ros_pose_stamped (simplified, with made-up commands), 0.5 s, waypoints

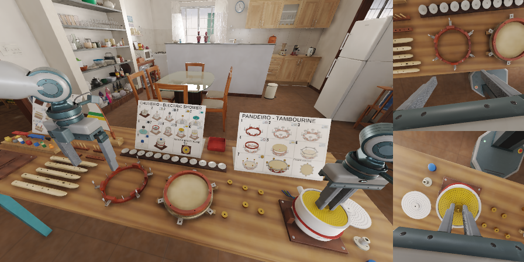R 453 -364 133, 0 0 -100, -8 100 0, 23. L 419 397 236, 0 0 -100, 0 -100 0, 128. Base. Camera 142 13 586, 82 13 -55, 15 -99 0
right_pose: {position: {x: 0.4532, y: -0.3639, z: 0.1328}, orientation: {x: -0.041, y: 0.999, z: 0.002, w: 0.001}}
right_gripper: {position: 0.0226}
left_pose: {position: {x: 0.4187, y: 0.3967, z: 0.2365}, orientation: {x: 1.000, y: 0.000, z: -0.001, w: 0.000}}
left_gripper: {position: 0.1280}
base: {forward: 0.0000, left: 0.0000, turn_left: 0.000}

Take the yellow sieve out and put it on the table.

right_pose: {position: {x: 0.4411, y: -0.4221, z: 0.1865}, orientation: {x: 0.037, y: 0.999, z: 0.001, w: 0.001}}
right_gripper: {position: 0.0002}
left_pose: {position: {x: 0.4187, y: 0.3974, z: 0.2362}, orientation: {x: 1.000, y: 0.000, z: 0.000, w: 0.000}}
base: {forward: -0.0001, left: 0.0000, turn_left: 0.000}
